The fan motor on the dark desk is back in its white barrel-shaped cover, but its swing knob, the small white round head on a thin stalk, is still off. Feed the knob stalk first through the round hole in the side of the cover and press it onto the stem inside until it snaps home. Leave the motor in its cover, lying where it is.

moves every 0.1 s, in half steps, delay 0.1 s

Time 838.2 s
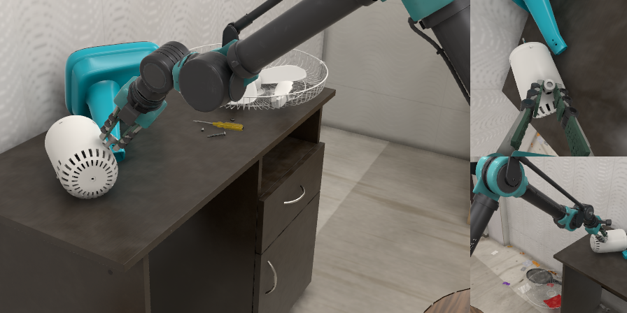C527 R439645555452576544577561479022

hold
hold
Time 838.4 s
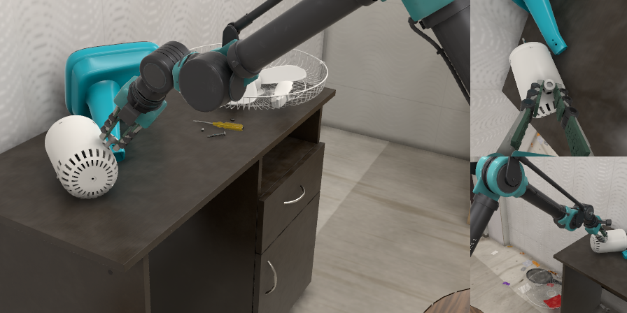C527 R439645555452576544577561479022

hold
hold
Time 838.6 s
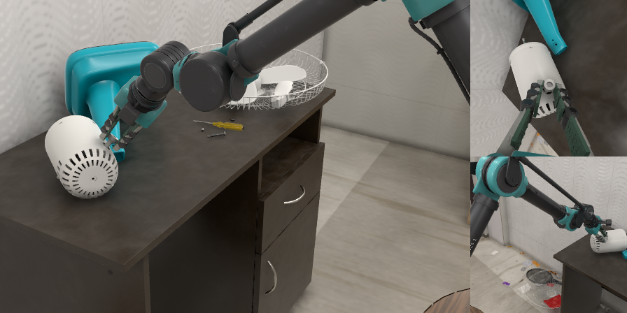C527 R439645555451576543577561479024

R500498498
hold
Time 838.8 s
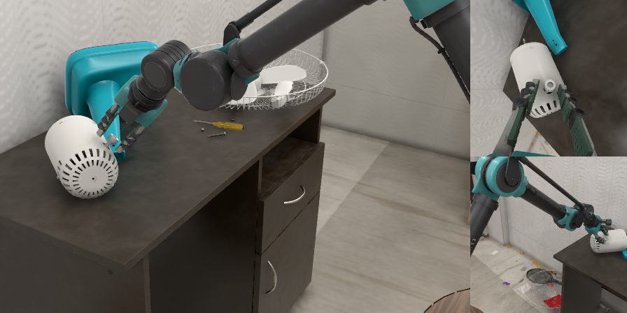C527 R439645555451576543576561479045

hold
R505490495
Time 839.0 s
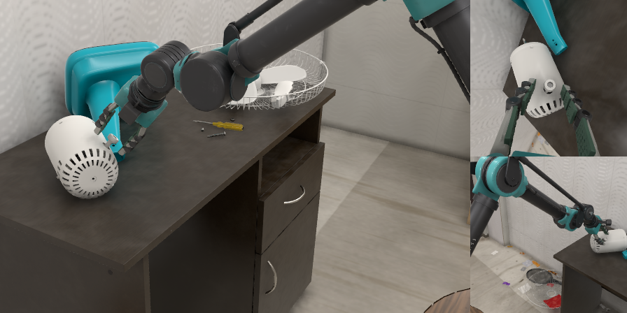C527 R439645555451576543576561479052

R510480490
R520462482
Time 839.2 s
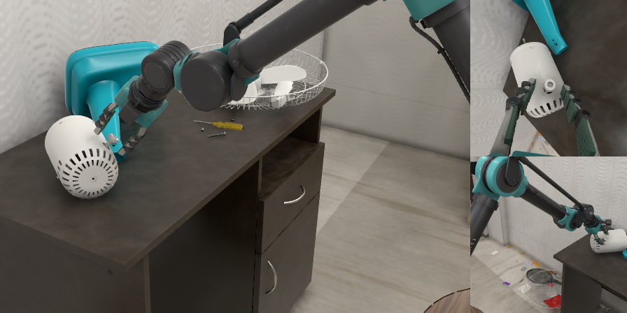C527 R439645555451576543576561479052

R528442473
R533428470
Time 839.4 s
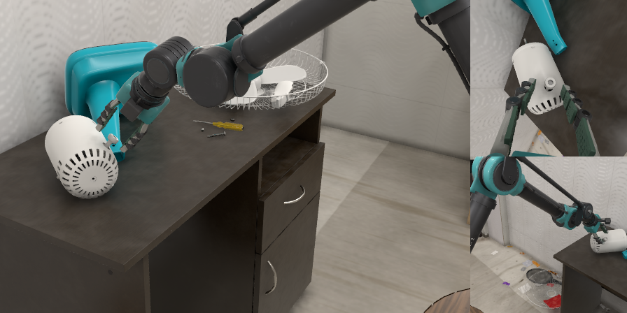C527 R441641553451576543576561479052

R530422473
R525428479
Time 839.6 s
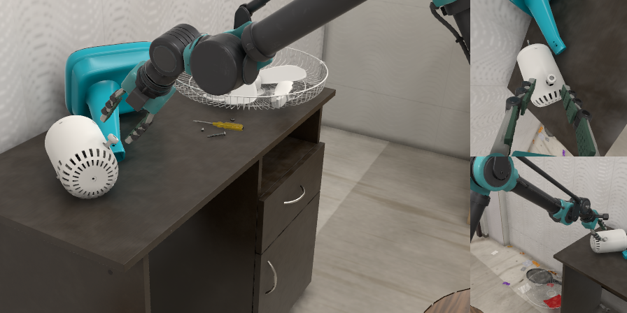C527 R444634550451576543576561479052

R517442485
R510464492
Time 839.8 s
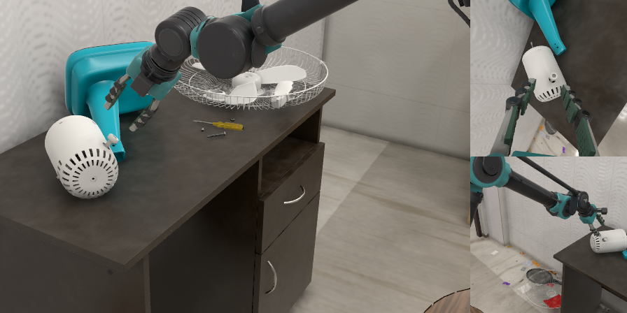C527 R447626548451576543576561479052

R505484497
R502494498
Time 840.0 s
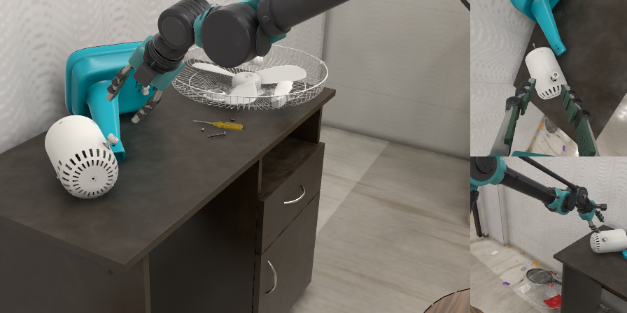C527 R448622547451576543576561479052

hold
hold
